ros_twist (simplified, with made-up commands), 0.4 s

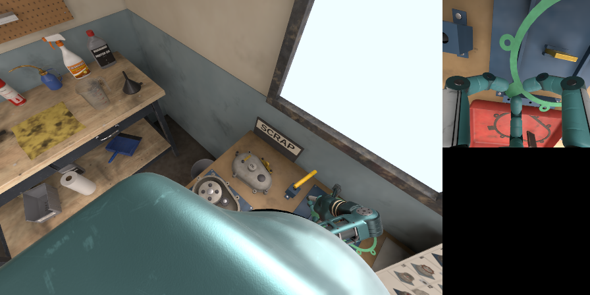R 462 -117 79, 2 -2 -100, -30 -95 1, 24, tips 0 -22 135, 17 10 136, -17 10 136. Base. Camera 77 49 864, 36 37 -86, 72 -69 0

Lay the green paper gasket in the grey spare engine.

twist: {linear: {x: 0.000, y: 0.000, z: 0.000}, angular: {x: 0.00, y: 0.00, z: 0.00}}
gripper: {position: 0.023}
thumb: {thumb_x: 0.000, thumb_y: 0.000, thumb_z: 0.000}
index: {index_x: 0.000, index_y: 0.000, index_z: 0.000}
middle: {middle_x: 0.000, middle_y: 0.000, middle_z: 0.000}
cmd_vel: {linear: {x: -0.041, y: 0.000}, angular: {z: 0.000}}
